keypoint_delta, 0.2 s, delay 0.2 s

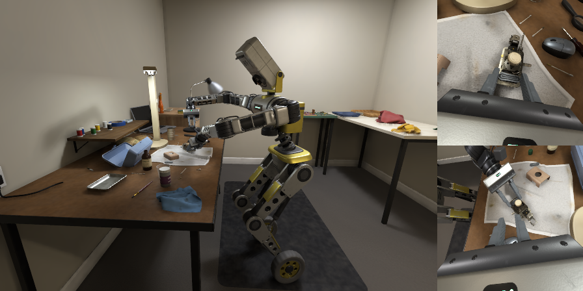R -184 265 1443, 13 69 -71, -98 0 -18, 22. L -176 398 1312, -49 65 59, 78 1 63, 45. Base. Camera 424, 0 28 96, 100 0 0

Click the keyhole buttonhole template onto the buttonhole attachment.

R500500500 L500495500494502493509502505 B500500500
